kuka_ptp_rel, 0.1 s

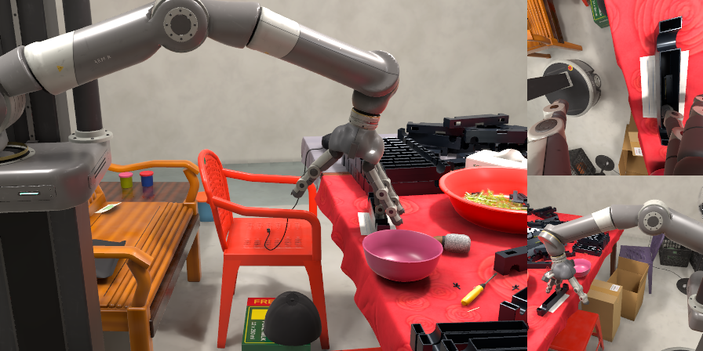R joints -92 64 5 49 -28 95 -5, -14 677 58, -8 -23 -97, 32 91 -24, 152, tips 0 -93 176, 30 125 157, 0 91 178, -30 125 157. Torso joints 674. Camera 1187 446 514, -95 5 -31, 6 100 -2

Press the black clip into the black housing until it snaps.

PTP_REL {A1 -0.21, A2 0.11, A3 0.15, A4 -0.52, A5 -0.83, A6 0.83, A7 -1.94}
